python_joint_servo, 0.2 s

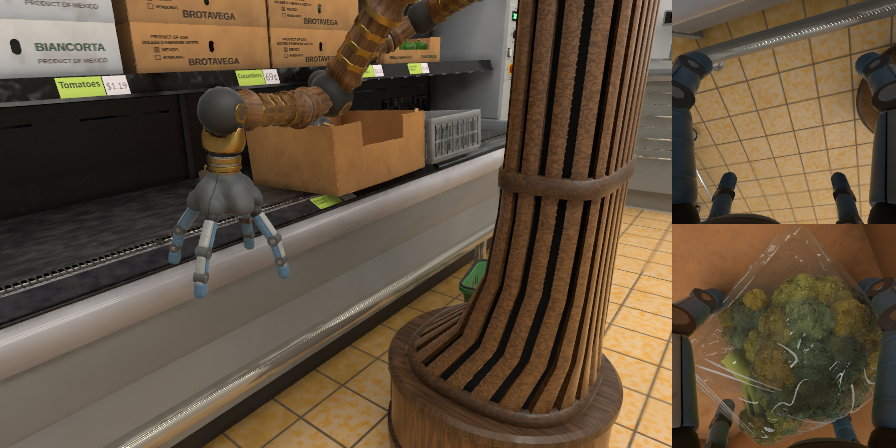R joints 22 77 -116 83 67 -58 69, 740 -52 718, 20 1 -98, 98 6 20, 166, tips 0 -94 181, 109 0 177, -1 91 179, -113 0 176. L joints -13 45 111 116 -37 -93 11, 294 625 701, 6 5 -100, 51 -86 -1, 195, tips 0 110 179, 110 0 179, 0 -110 179, -110 0 179. Torso joints 331. Camera -405 1072 1052, 64 -69 -33, -74 -67 -3
right.servo_j([0.389, 1.351, -2.031, 1.444, 1.172, -1.015, 1.200])
right.gripper.move(0.166)
right.move_thumb(0.000, -0.094, 0.181)
right.move_index(0.109, 0.000, 0.177)
right.move_middle(-0.001, 0.091, 0.179)
right.move_ring(-0.113, 0.000, 0.176)
left.servo_j([-0.221, 0.788, 1.938, 2.023, -0.647, -1.623, 0.194])
left.gripper.move(0.195)
left.move_thumb(0.000, 0.110, 0.179)
left.move_index(0.110, 0.000, 0.179)
left.move_middle(0.000, -0.110, 0.179)
left.move_ring(-0.110, 0.000, 0.179)
torso.move(0.331)

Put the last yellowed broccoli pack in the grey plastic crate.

right.servo_j([0.413, 1.371, -2.039, 1.473, 1.193, -1.006, 1.160])
right.gripper.move(0.151)
right.move_thumb(0.000, -0.062, 0.182)
right.move_index(0.055, 0.000, 0.183)
right.move_middle(0.000, 0.034, 0.172)
right.move_ring(-0.054, 0.000, 0.183)
left.servo_j([-0.223, 0.788, 1.940, 2.023, -0.645, -1.622, 0.194])
torso.move(0.332)
